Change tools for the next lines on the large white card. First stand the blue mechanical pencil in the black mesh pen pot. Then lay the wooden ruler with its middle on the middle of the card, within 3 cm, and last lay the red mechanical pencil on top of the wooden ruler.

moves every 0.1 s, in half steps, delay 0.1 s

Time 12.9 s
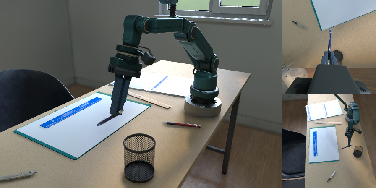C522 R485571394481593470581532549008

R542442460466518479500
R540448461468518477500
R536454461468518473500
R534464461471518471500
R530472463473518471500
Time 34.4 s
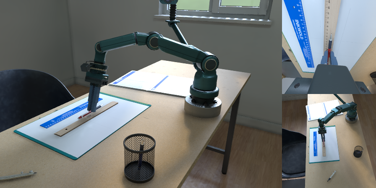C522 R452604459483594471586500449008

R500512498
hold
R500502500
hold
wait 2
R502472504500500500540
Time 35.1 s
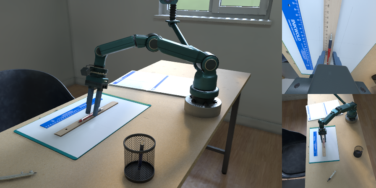C522 R452606458483594471586500449025

R507442507498500500540
R517412512498500500540
R529398515500500500522
R535398517
R537406517
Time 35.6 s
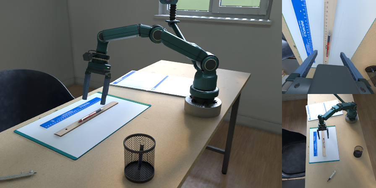C522 R456588461482594471586500449080

R533422513
R527438511
R518462506
hold
hold
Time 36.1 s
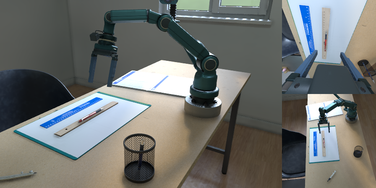C522 R461576463482594471586500449080

hold
hold
hold
hold
hold
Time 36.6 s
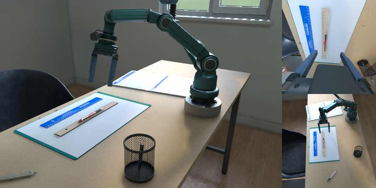C522 R461576463483594471586500449080

hold
hold
hold
hold
hold
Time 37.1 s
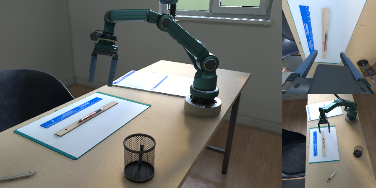C522 R461576463483594471586500449080

done
